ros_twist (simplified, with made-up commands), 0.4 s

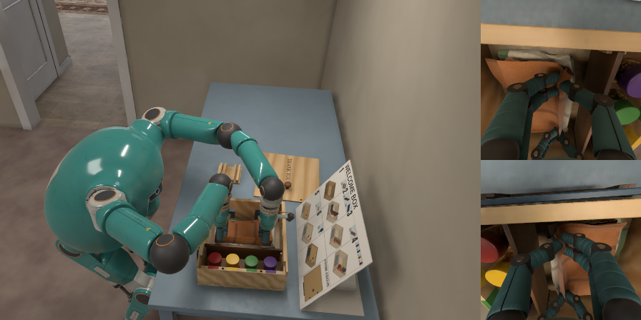R 417 -135 61, 3 -2 -100, -8 100 -2, 0, tips 0 -6 143, 12 7 145, -12 7 145. L 560 -121 64, -3 0 -100, 8 -100 0, 0, tips 0 7 142, 12 -9 144, -12 -8 144. Base. Camera 565 -968 1090, -9 77 -63, 99 14 4

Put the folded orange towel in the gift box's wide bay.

right_twist: {linear: {x: 0.000, y: 0.014, z: 0.000}, angular: {x: 0.00, y: 0.00, z: 0.00}}
right_gripper: {position: 0.023}
right_thumb: {thumb_x: 0.000, thumb_y: -0.077, thumb_z: 0.025}
right_index: {index_x: 0.000, index_y: 0.068, index_z: 0.019}
right_middle: {middle_x: 0.000, middle_y: 0.067, middle_z: 0.018}
left_twist: {linear: {x: -0.001, y: 0.011, z: -0.001}, angular: {x: 0.00, y: 0.00, z: 0.00}}
left_gripper: {position: 0.023}
left_thumb: {thumb_x: 0.000, thumb_y: 0.070, thumb_z: 0.026}
left_index: {index_x: 0.000, index_y: -0.060, index_z: 0.019}
left_middle: {middle_x: 0.000, middle_y: -0.061, middle_z: 0.018}
cmd_vel: {linear: {x: 0.000, y: 0.000}, angular: {z: 0.000}}
